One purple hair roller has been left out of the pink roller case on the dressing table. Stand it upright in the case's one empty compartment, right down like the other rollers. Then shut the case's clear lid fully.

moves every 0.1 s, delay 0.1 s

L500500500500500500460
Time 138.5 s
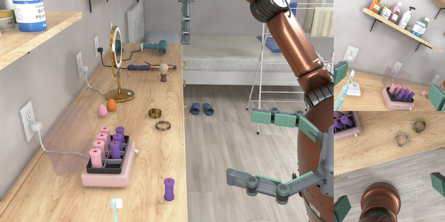C527 R514561500500600500503500600138e587537524 L529568354411507545543480588138e595636278

L498505505498500498460
L495512514496501495460
R501499500 L490523526492502490460
L486532537489503486460
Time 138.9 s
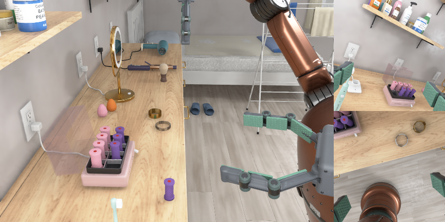C527 R514561500500600500503500600138e587537524 L527572358412514545542481589117e596632277

L484538543487503483460
L484539544487504483460
L485536539489503485461
L489528528491503488500e518434502
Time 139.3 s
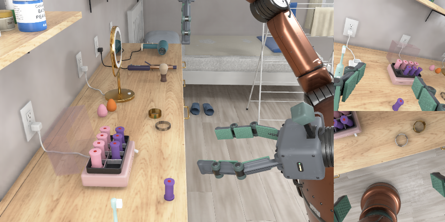C527 R514561500500600500503500600138e587537524 L522584372418535544542486590085e597615275

L492520520494502491500e513448505
L494514515496502493500e499469507
L494513515497502494500
L494514515496502494500
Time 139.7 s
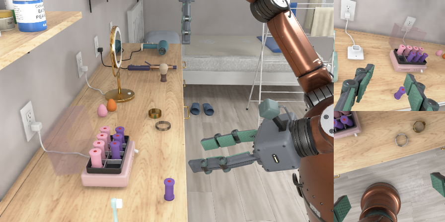C527 R514561500500600500503500600138e587537524 L519592379424549542542488590060e599594278

L492517519495502493500
L489525529492502489500
L485535540488503485500
L482541547486504482500
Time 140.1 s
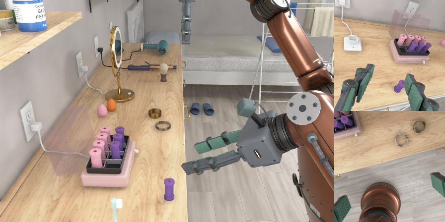C527 R514561500500600500503500600138e587537524 L515600388432562540544491590060e577599287

L482543548485504481500e426501561
L483542547485503482500e437498563
L483542546485503482500e446498563
L483542546486503483500
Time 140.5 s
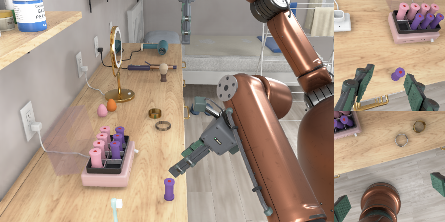C527 R514561500500600500503500600138e587537524 L508616405451582529546497589060e552599309

L483539542487503484500
L487530533490503487500
L491520523493502491500
L496511512
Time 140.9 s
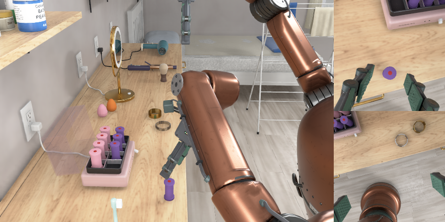C527 R514561501500600500503500600138e587537524 L503627418466592519549500587060e542600325

hold
hold
hold
hold
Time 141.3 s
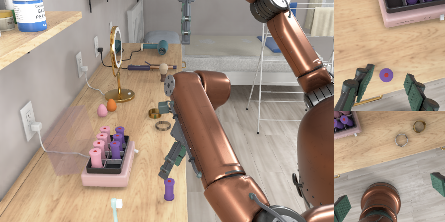C527 R514561500500600500503500600138e587537524 L502629420468593517549500587060e540600329

L500508499500500500486
L500517498
L501525497
L501526498
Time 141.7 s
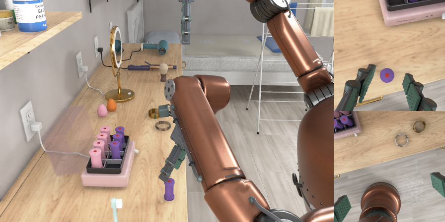C527 R514561500500600500503500600138e587537524 L502634419468593517549500587047e540603328

L501523499
L500519499
L500512499
hold
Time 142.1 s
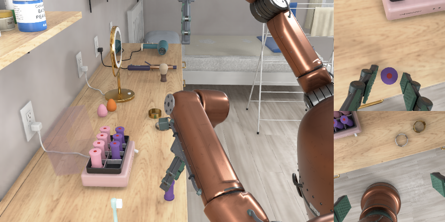C527 R514561500500600500503500600138e587537524 L502641419468593517549500587046e540606327

L501501500
L501499500500500500476
hold
hold
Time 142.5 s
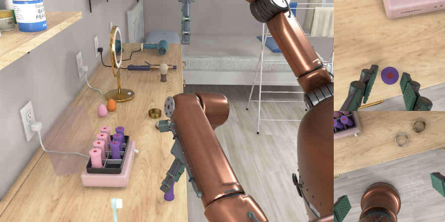C527 R514561500500600500503500600138e587537524 L502641419468593517549500587039e541607326

hold
hold
hold
hold
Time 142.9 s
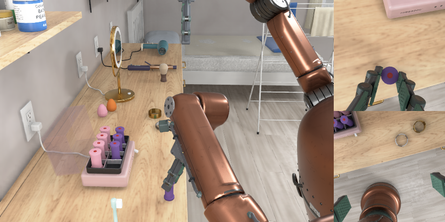C527 R514561500500600500503500600138e587537524 L502641419468593517549500587030e541607326

L500500500500500500491
hold
hold
hold
hold
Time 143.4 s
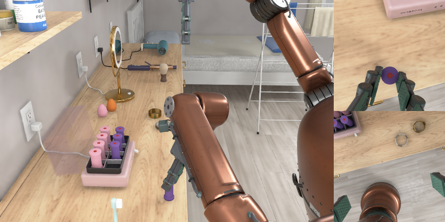C527 R514561500500600500503500600138e587537524 L502641419468593517549500587029e541607327

L499490501500501500500
L496478502500502500500
L491462504500504500500
L485453506500506500500
L477449510500508500500
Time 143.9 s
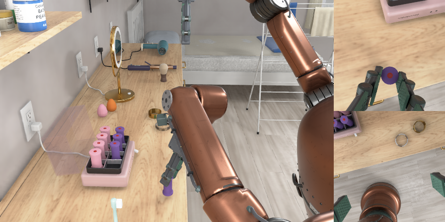C527 R514561500500600500503500600138e587537524 L500633419469593518552500585029e540602330

L469452513500509500500
L461459516500510501500
L455466518501510501500
L450475520501510502500
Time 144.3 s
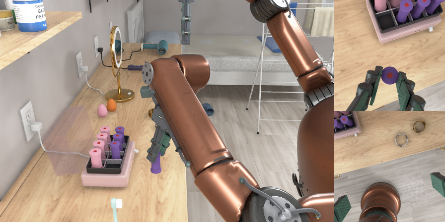C527 R514561500500600500503500600138e587537524 L489617424473594522562500579029e537594341

L447482521501509502500
L446490521500508502500
L449495520500507502500
L458499516500506502500
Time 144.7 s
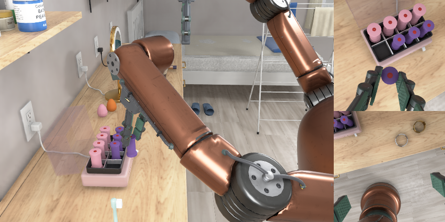C527 R514561500500600500503500600138e587537524 L473611430476594525569499572029e536590353

L469500511500504503500
L483500506
hold
L498500500500500501500
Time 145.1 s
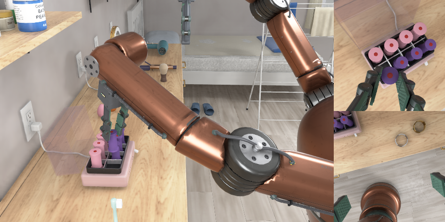C527 R514561500500600500503500600138e587537524 L460611435476593526574500568029e536586367

L500500499
hold
L501501500
L500509500
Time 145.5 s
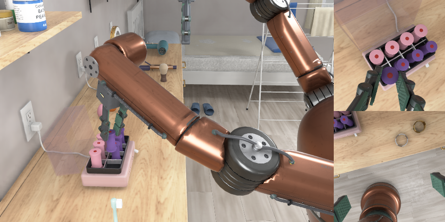C527 R514561500500600500503500600138e587537524 L460611435475593526574500568029e535587366

L500520499
L500530499
L500533499
L500528500
